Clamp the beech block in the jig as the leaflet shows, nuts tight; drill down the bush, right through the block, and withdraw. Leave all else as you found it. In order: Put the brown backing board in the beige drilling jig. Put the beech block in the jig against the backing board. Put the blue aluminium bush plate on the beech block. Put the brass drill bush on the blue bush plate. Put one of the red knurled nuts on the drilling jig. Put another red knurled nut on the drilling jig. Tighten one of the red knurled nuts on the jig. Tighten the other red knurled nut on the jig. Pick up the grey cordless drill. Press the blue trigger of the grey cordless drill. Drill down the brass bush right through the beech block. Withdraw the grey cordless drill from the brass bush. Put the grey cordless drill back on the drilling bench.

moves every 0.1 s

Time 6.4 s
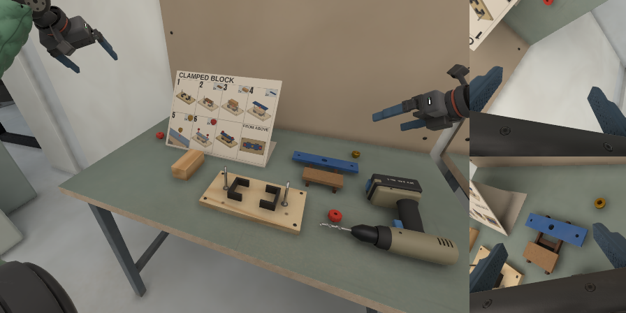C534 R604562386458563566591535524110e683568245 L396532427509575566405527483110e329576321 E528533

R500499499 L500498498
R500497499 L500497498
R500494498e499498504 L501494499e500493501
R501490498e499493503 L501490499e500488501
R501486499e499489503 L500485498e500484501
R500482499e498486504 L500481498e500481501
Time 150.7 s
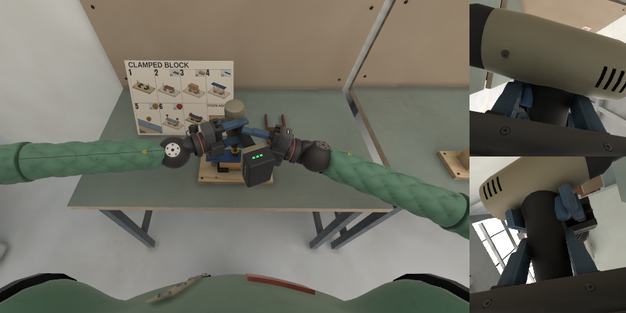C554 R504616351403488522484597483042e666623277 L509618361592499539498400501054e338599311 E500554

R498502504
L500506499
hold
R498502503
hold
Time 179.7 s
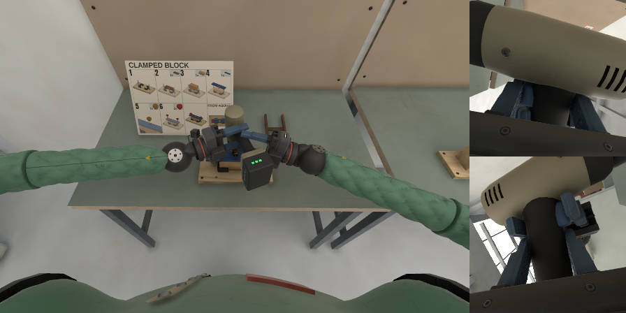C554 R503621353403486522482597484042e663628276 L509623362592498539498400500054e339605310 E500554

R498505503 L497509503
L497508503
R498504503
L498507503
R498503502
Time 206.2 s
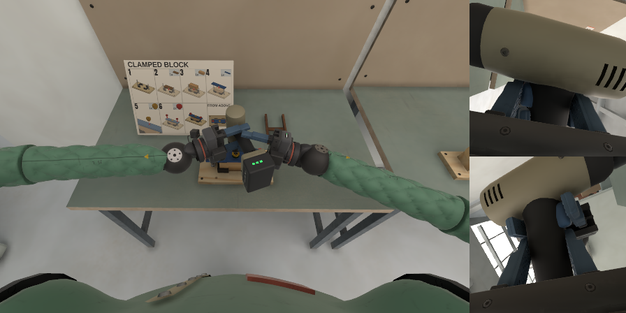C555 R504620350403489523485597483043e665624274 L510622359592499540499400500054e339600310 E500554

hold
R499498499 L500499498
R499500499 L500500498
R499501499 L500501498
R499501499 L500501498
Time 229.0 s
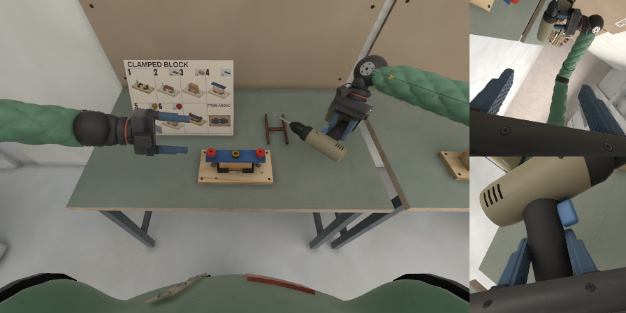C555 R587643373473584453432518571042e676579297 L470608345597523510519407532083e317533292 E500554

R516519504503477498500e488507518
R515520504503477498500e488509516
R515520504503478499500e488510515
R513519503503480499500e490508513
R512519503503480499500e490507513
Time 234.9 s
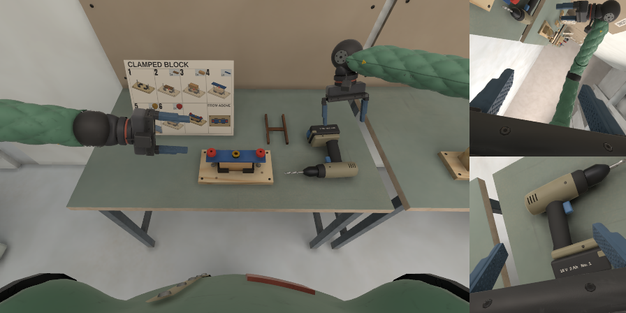C555 R595639386516586452403522507109e667565317 L470608345597523510519407532083e317533292 E500554

hold
hold
hold
hold
hold
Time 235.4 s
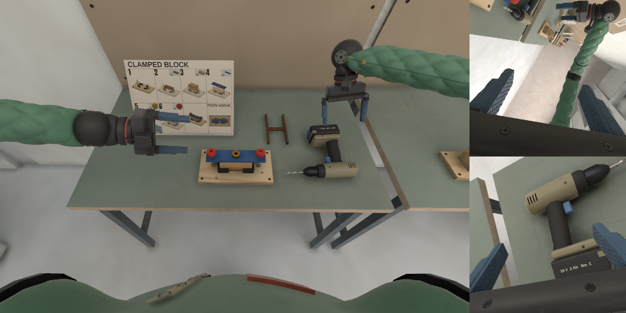C555 R595639386516586452403522507109e667565317 L470608345597523510519407532083e317533292 E500554

done
